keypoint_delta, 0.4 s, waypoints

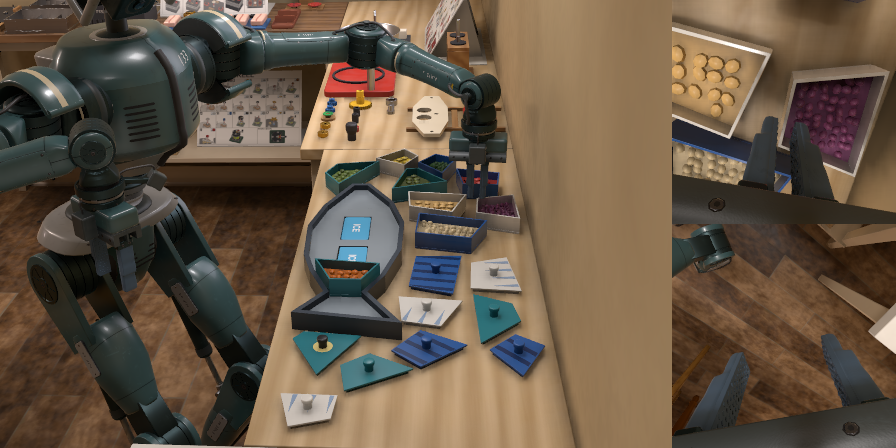R -358 665 1176, 0 100 0, 70 0 -71, 61. L 249 778 1657, 0 100 0, 98 0 -18, 12. Base. Camera 847, -2 45 89, 100 4 0

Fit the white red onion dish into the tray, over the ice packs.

R500500500 L501534502502501501502501500 B500500500
